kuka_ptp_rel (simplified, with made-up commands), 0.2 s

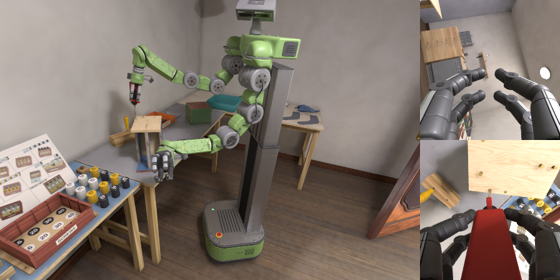R joints -9 38 53 33 122 143 34, 676 -110 1228, 24 1 -97, -14 99 -2, 34, tips 18 -25 145, 18 25 145, -18 26 146, -18 -24 145. L joints 16 -2 34 63 56 81 55, 502 562 1172, 8 97 21, 17 -22 96, 11, tips 18 14 147, 18 -14 146, -18 -14 147, -18 14 146. Torso joints 833. Base. Camera 459 1170 1620, -17 -87 -47, -98 16 5

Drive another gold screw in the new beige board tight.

R: PTP_REL {A1 0.02, A2 0.08, A3 -0.22, A4 0.05, A5 0.12, A6 -0.15, A7 0.10}
R: GRIP(19.6)
L: PTP_REL {A1 -0.01, A2 0.06, A3 -0.02, A4 -0.06, A5 -0.01, A6 0.01, A7 0.00}
L: GRIP(11.7)
